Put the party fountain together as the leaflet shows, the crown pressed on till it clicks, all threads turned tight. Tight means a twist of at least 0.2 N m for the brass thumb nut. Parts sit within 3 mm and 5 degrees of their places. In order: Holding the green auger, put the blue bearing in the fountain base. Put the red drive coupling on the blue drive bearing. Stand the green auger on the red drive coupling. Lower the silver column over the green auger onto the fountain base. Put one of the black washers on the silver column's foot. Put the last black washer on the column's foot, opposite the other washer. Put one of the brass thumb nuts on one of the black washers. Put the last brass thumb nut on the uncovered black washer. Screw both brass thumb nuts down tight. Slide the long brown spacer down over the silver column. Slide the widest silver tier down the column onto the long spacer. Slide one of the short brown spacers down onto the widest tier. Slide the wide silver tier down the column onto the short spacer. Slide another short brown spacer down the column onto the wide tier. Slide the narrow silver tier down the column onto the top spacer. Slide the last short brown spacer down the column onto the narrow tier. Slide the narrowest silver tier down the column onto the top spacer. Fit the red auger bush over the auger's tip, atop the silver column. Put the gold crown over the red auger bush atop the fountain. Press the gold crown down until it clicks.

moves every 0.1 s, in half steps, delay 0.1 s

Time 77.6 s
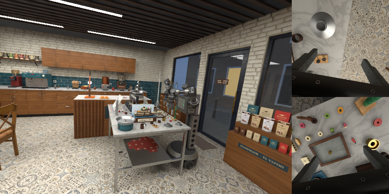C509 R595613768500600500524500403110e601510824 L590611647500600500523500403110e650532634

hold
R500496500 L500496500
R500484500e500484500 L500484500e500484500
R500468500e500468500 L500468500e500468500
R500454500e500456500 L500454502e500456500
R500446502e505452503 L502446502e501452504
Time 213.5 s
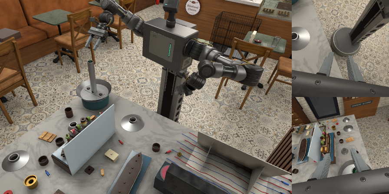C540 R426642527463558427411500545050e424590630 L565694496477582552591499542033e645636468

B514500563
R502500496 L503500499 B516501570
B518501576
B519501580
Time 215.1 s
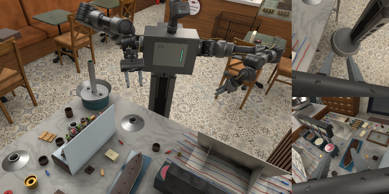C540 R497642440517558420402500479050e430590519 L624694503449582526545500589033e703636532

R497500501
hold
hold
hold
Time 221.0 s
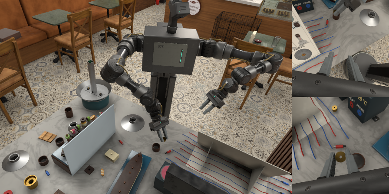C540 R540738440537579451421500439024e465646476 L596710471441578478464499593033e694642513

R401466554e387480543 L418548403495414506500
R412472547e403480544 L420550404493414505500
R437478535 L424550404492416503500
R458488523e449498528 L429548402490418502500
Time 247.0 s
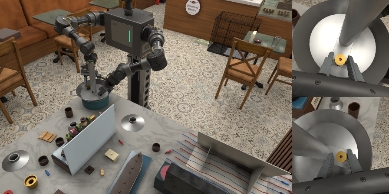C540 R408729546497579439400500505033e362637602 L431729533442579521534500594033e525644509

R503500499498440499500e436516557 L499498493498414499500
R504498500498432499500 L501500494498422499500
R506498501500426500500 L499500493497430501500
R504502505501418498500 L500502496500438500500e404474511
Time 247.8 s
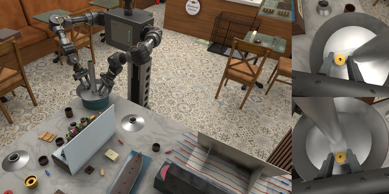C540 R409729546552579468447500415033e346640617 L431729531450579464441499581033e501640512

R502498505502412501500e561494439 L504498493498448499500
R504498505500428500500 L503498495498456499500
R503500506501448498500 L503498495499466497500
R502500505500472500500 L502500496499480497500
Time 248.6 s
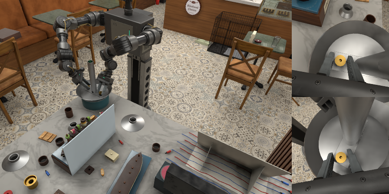C540 R410729548561579505509500400033e361638603 L432729530467579448415500553033e474633525

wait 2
R500500500500502500481 L500500500500500500481
R500500500500508500500 L499500502500504500500
R501502498500536500500 L499500502500522500500e537502477
R502502496500566500500 L498502504500542500500
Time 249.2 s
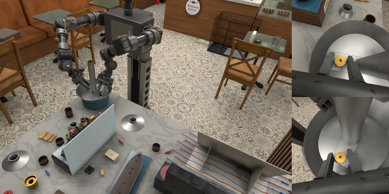C540 R410729547561579504507500400032e361638603 L432729530467579448416500554028e474633525

R500500496500586500500 L498502504500550500500
R498500495503590499500 L500502504502552501500
R497500496501594498500 L500502504503552499500e630536451
R497500496501594498500 L500502504501552498500
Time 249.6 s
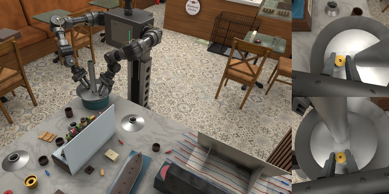C540 R410729546554579472455500411024e347642616 L431729531453579461436500577024e494637515

R496500498501590498500e495510504 L500502504501554498500
R496500498501584498500 L502502505501558498500
R497500501501576498500 L503502504500566500500
R497500501501568498500e544488451 L503502504500572500500e572512497
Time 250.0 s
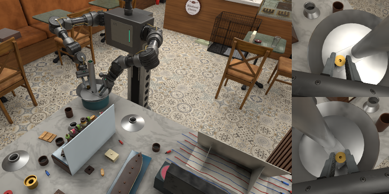C540 R409729545527579445410499456024e346645618 L431729531442579481470500595024e517644509

R499500502501562498500 L503502504500582500500
R498500504501558498500 L502502505500590500500
R499500502501554498500 L504502505500596500500e484482501
R498502504501552498500 L505502503501598498500
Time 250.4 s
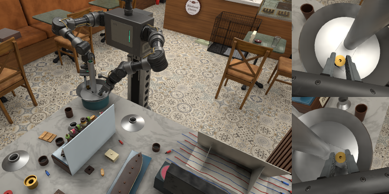C540 R408729545500579438400500500024e356642607 L431729532440579516526500597024e527645508

R498502504501554498500 L505502503501598498500
R498500504501556498500e595484444 L506502501500592500500
R500500504500550500500e592474453 L504500500498576499500
R500500504500538500510e578470467 L504500497498556499510
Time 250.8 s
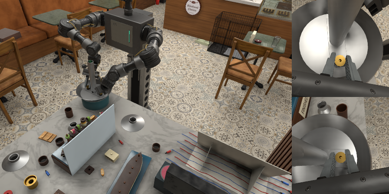C540 R407729545477579443407500537024e373639595 L432729534464578550581500559024e513640510

R501500503500522500509 L502500496498530499509
R503500504503504499500 L500500496498504499500
R501500498502476501500 L499502497500464500500
R501500498500454500500 L496502498500430500500
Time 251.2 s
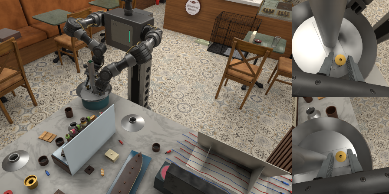C540 R407729546468579447415500552033e383636591 L432729533477579557593500537033e503638512

R502500501500444500500 L496500498500410500500e609528482
R504500502500442500500 L496498498500404500500
R504500502500444500500 L496500498500402500500
R502500501501444498500 L497500494498400499500
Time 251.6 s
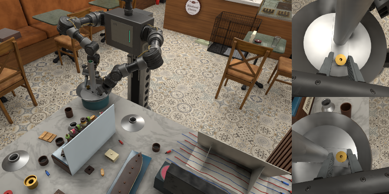C540 R408729545487579440402500520033e367637599 L432729533451579536559500581033e522643509

R503500499501442498500e424514564 L497500492497404501500e506512497
R503500499498440499500 L499498493499412502500
R504498500498434499500 L500500496499422502500
R504498502499426497500 L500500496500430500500
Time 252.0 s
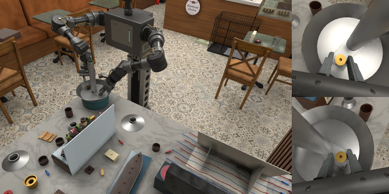C540 R408729546511579440402500481033e352640611 L431729532439579498496500600033e525646508

R504500502501418498500e472502533 L500500496498438499500e401472509
R504502502500410500500 L500500496498442499500
R504500505500406500500 L500500496498446499500
R504500505501406498500 L501500494500448500500
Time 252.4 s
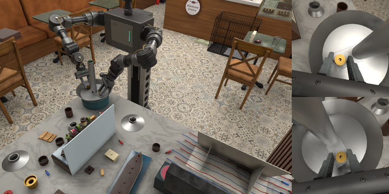C540 R409729546541579455427500432033e346640617 L431729531446579471453500588033e508642510

R502498505500406500500 L502498492498448499500e366458554
R502498505500410500500 L504500493499448497500e370462563
R503498506500426500500e561496444 L503498495498454499500
R503500506501446498481 L502498496498464499481
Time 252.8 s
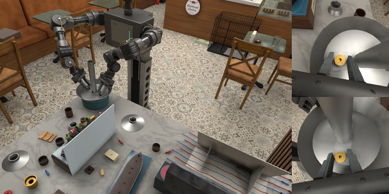C540 R409729547560579490483500401033e354638609 L432729531459579455425499566033e483635519

R503500504501470498500
R502500501500496500500 L501500498499496497500
R501500498500534500500 L500502500501520498500
R502500496500568500500 L499502502501540498500
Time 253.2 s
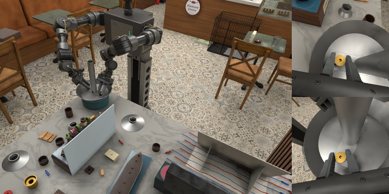C540 R410729547561579505507500400025e361639603 L432729530466579449416500554025e474633525

R500500496500588500500 L499502502500550500500
R500500496500592500500 L498504504500552500500
R497500496501594498500e461518545 L498504504501552498500
R497500496501594498500 L499504502501552498500
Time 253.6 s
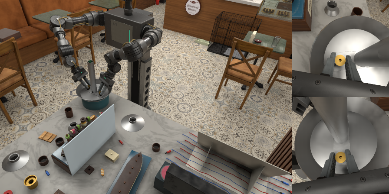C540 R410729546554579472455499411024e347642616 L431729531453579461436500577025e494638514

R496500498501590498500 L501504503501554498500
R496500498501584498500 L501504503501558498500e600528485
R498500499501576498500 L500504504500566500500
R497500501501570498500 L500502504500574500500
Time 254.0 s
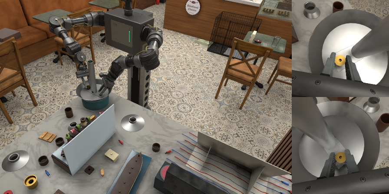C540 R409729545527579445411499455024e346644617 L431729531442579481470500595025e517645509

R497502501501562498500 L502504505500582500500e541500499
R499502502501558498500 L502504505500590500500
R499502502499556497500 L503504504500596500500
R499502502499554497500e583484437 L504502505500598500500
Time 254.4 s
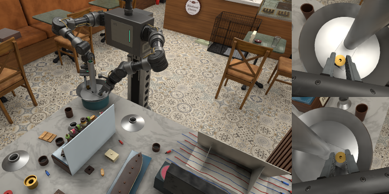C540 R408729545500579439400499499024e356642607 L431729532440579516525500597025e527645508

R498502504501554498500 L505502503498596499500
R498502504501556498500 L505502503498592499500
R498500504500550500500e589482454 L504502500498578499500
R500500504498540499500e579476465 L503500499498560499500
